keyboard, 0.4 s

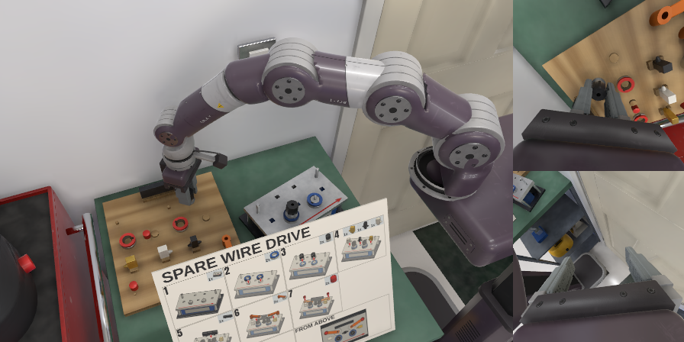R 677 696 861, -66 74 9, 23 9 97, 94. L -160 819 601, 1 100 0, -30 0 -95, 26. Base. Camera 884, 0 77 63, 100 0 0

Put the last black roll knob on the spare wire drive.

L> d75 r53 s6 q30 x25
